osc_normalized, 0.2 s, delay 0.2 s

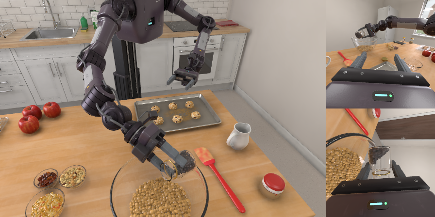R 636 -654 177, 91 -1 -41, 41 5 91, 61. L 431 -255 172, 6 -100 0, -100 -6 0, 82. Camera 770 -935 597, -42 69 -59, 85 53 0

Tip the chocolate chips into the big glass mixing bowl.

[0.021, -0.006, -0.006, 0.239, -0.018, -0.101, 0.07, 0.000, 0.000, 0.000, 0.000, 0.000, 0.000, -0.49]
